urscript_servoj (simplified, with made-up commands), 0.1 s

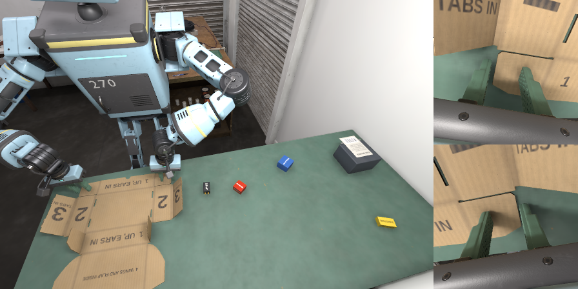R joints 68 46 -76 113 63 -81 64, 393 -184 15, 0 11 -99, 1 -99 -11, 35. L joints 99 40 -115 113 71 -59 79, 390 155 15, 1 -12 -99, 0 -99 12, 36. Torso joints 471. Base. Camera 867 304 701, -68 9 -73, 14 99 -1
right: servoj([1.1917, 0.8055, -1.3193, 1.9714, 1.0919, -1.4069, 1.1103])
right: rq_move(173)
left: servoj([1.7337, 0.6969, -1.9985, 1.9753, 1.2449, -1.0281, 1.3718])
left: rq_move(172)
set_torso([0.471])
set_base([0.000, 0.000, 0.0000])

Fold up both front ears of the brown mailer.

right: servoj([1.1928, 0.7888, -1.3211, 1.9710, 1.0874, -1.4105, 1.1155])
right: rq_move(174)
left: servoj([1.7275, 0.6813, -1.9920, 1.9814, 1.2355, -1.0304, 1.4017])
left: rq_move(173)
